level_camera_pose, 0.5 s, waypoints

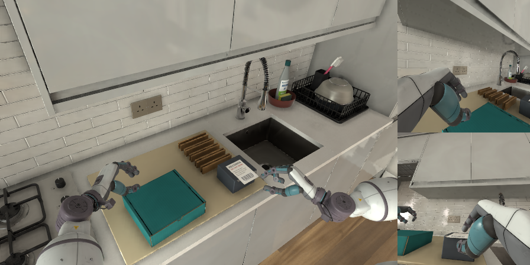R 271 737 674, -86 44 27, -21 -77 60, 13, tips 21 35 153, 23 81 155, 9 54 93. L -214 691 632, 55 67 50, 27 43 -86, 30, tips 22 -33 153, 30 -83 154, 6 -84 154. Camera 837, 1 60 80, 100 -2 0
R568684418414544527479423560013t500500500i500500500m500500500 L446673408555567550527543414030t500500500i500500500m500500500

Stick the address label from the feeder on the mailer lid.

R564685420414544527479423560013t500499500i500501500 L447673408555567550527543414030
